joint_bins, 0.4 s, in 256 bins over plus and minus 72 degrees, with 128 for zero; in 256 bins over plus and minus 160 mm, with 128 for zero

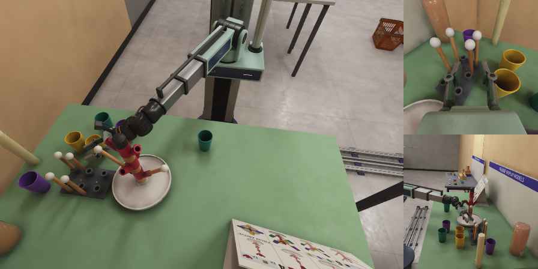R joints 25 87 121 121 -62 -39 -110, 792 -480 142, 46 -82 -34, -87 -49 -1, 40. Torso joints 668. Base. Camera 1118 -15 815, -57 -6 -82, -13 99 2

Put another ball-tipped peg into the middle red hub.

129 128 131 131 128 129 128 105 128 128 128 128
